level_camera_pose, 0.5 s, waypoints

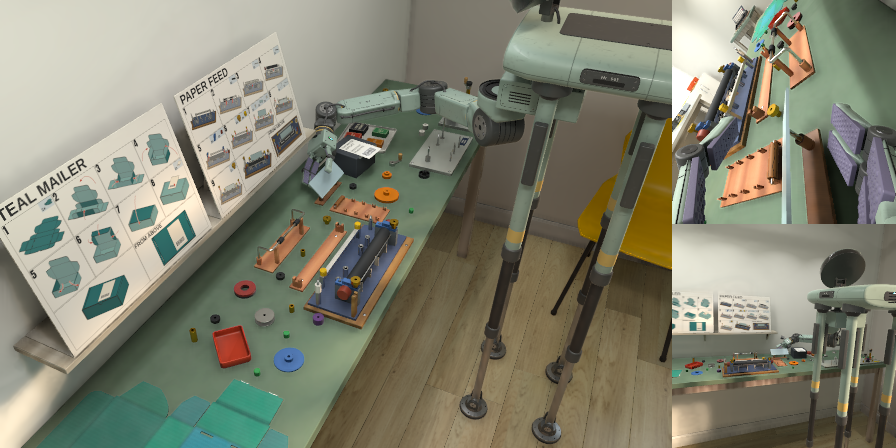R -55 972 1519, -8 32 -94, -64 71 30, 83. Base. Camera 1826, 0 61 80, 100 0 0
R486743630492532406436571530083 B500500500

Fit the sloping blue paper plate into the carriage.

R486743630492533406436571530033
